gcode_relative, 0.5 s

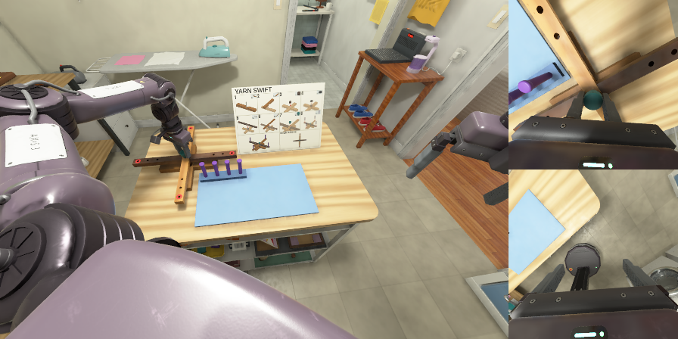R 453 -189 376, 0 0 -100, 0 -100 0, 110. L 453 553 96, 0 0 -100, 0 100 0, 32. Base. Head 28 51. Camera 122 37 643, 56 30 -77, 47 -88 0

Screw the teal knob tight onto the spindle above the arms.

T2 G91 G1 X0.8 Y-0.3 Z1.9 A0.3 B-0.1 C-30.6 S26.4
